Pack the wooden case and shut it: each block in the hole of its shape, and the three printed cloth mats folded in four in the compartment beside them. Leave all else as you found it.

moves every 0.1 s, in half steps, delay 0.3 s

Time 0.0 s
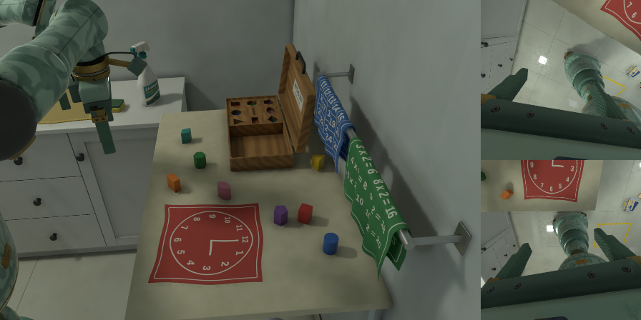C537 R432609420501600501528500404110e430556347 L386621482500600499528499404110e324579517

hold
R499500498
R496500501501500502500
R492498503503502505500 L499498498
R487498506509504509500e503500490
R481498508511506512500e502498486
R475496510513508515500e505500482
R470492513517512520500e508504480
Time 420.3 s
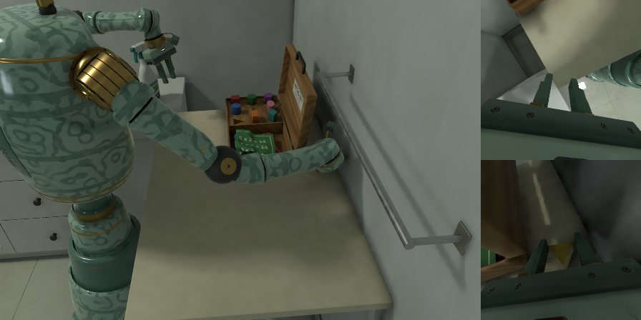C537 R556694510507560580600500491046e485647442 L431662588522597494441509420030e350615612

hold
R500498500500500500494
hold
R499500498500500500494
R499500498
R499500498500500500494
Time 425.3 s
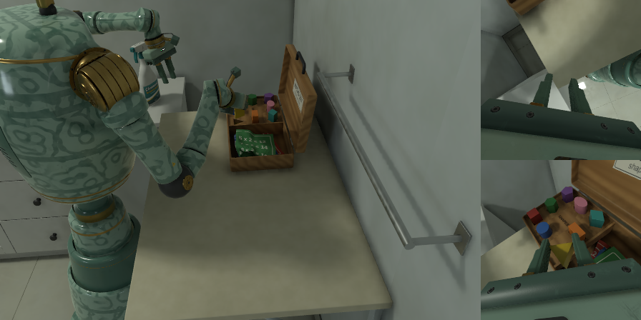C537 R495670556531560574592500461038e452669455 L431662588522597494441509420030e351615612

R498528514
R499526506
R498522501
R500514500
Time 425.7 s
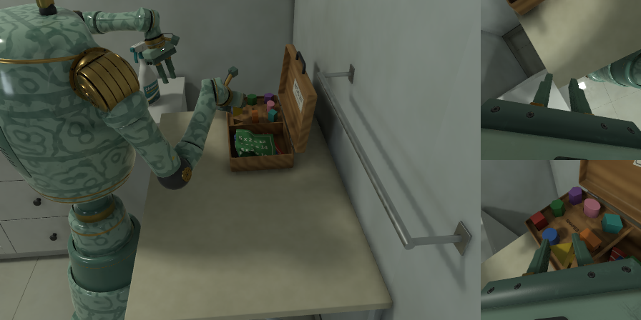C537 R494675565533560573591500459038e451668462 L431662588522597494441509420030e351615612

R499510498
R499504498
hold
hold
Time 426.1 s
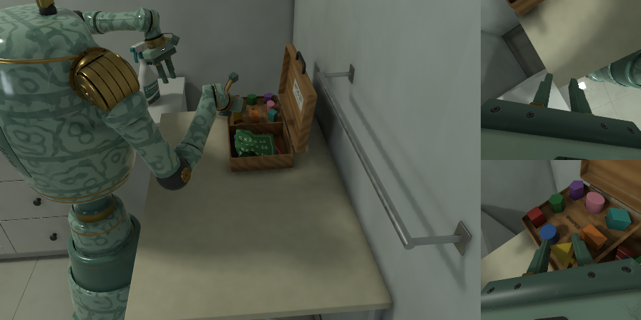C537 R493679566533560573591500459038e450669461 L431662588522597494441509420030e350615612

R502500499
R503502498
R505504497498502501500
R506506498
R503508500
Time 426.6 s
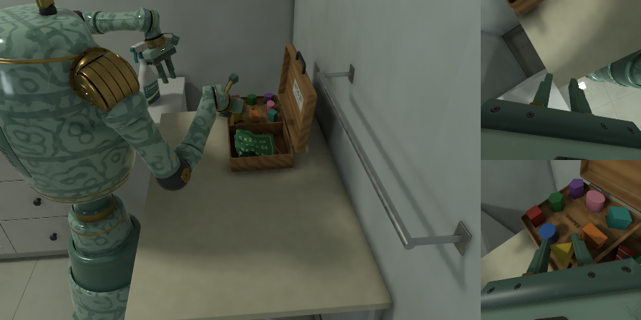C537 R494680566533560573591500460038e450669461 L431662588522597494441509420030e350615612

R502512499
R500514497
R500520497
R500524497
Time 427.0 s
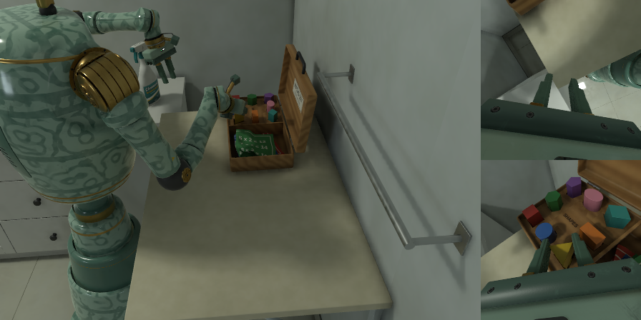C537 R495682565533561572591500459038e450669461 L431662588522597494441509420030e350615612

R502524499497500502500
R502522499
hold
hold
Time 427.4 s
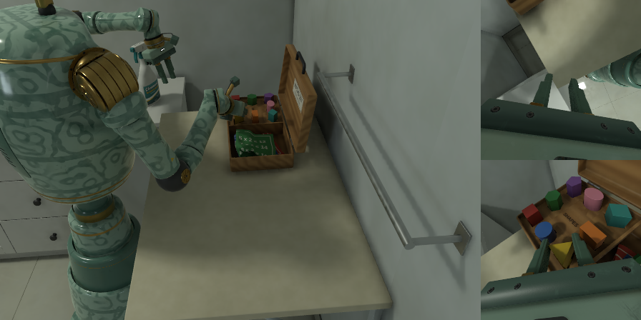C537 R495683565533559574591500459039e450669460 L431662588522597494441509420030e350615612

hold
R500510497
R500506497
R500502497
R500496497
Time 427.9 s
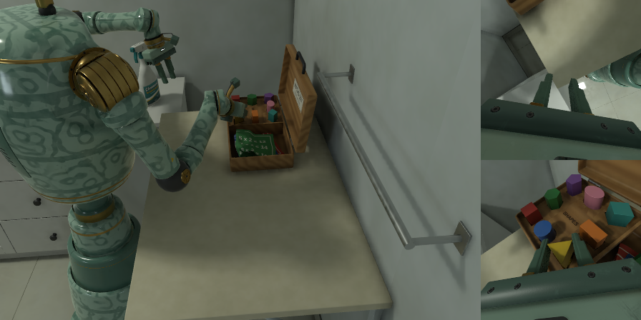C537 R495684565533559574591500459038e450669460 L431662588522597494441509420030e350615612

R498494497500498500500
R496492498
R496496498502498499500
R498498497
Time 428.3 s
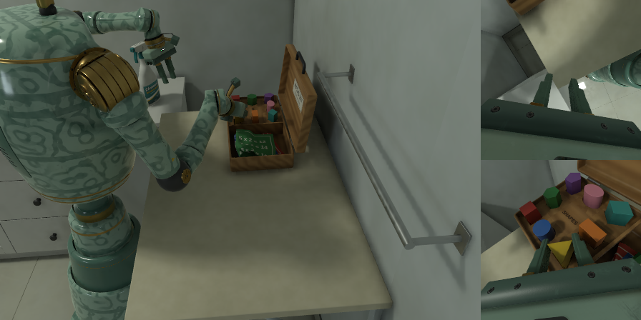C537 R495684565533561573591500459038e450669460 L431662588522597494441509420030e351615612

R499502498
R499504498
R499508498
R500510500
